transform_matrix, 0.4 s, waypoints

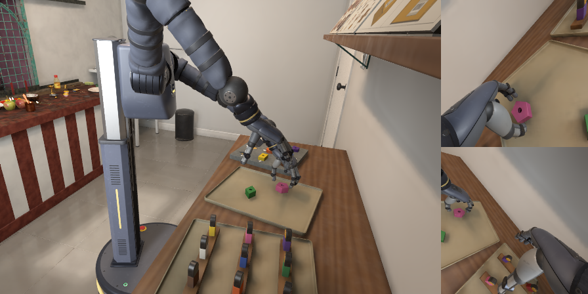R 421 -451 263, 0 0 -100, 100 0 0, 96, tips 15 -12 123, 21 106 124, 4 106 125, -13 107 122, -28 104 102. L 575 -183 48, 0 0 -100, -79 62 0, 59, tips 15 -10 124, 24 -84 126, 7 -84 126, -10 -40 66, -21 -39 59. Base. Camera 237 -1157 597, 7 92 -39, 100 -6 5
right matrix: 0.000 1.000 0.000 0.421 1.000 0.000 0.001 -0.451 0.001 0.000 -1.000 0.263; gripper: 0.096; thumb: 0.015 -0.012 0.123; index: 0.021 0.106 0.124; middle: 0.004 0.106 0.125; ring: -0.013 0.107 0.122; little: -0.028 0.104 0.102
left matrix: -0.616 -0.788 -0.003 0.575 -0.788 0.616 0.002 -0.183 0.000 0.004 -1.000 0.048; gripper: 0.059; thumb: 0.015 -0.010 0.124; index: 0.024 -0.084 0.126; middle: 0.007 -0.084 0.126; ring: -0.010 -0.040 0.066; little: -0.021 -0.039 0.059
base: 0.000 0.000 0.000

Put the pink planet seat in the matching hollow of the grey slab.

right matrix: 0.000 1.000 0.000 0.421 1.000 0.000 0.000 -0.451 0.000 0.000 -1.000 0.263
left matrix: -0.617 -0.787 -0.002 0.576 -0.787 0.617 -0.008 -0.184 0.008 -0.003 -1.000 0.032; gripper: 0.046; thumb: 0.015 -0.016 0.124; index: 0.024 -0.076 0.126; middle: 0.007 -0.075 0.126; ring: -0.010 -0.040 0.064
